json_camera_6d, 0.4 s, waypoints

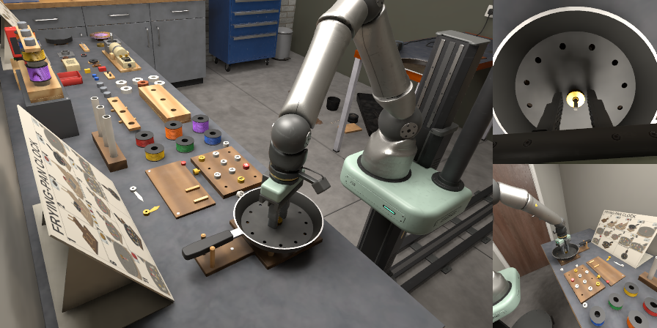R 73 125 793, -6 82 57, -58 43 -69, 33. Camera 600, 6 -82 -57
{"arm": {"position": [0.073, 0.125, 0.793], "rotation": [0.812, 0.374, -0.449, -0.580, 0.435, -0.688], "gripper": 0.033}}

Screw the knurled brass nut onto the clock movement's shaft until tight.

{"arm": {"position": [0.072, 0.125, 0.793], "rotation": [0.834, 0.355, -0.422, -0.548, 0.449, -0.706], "gripper": 0.000}}
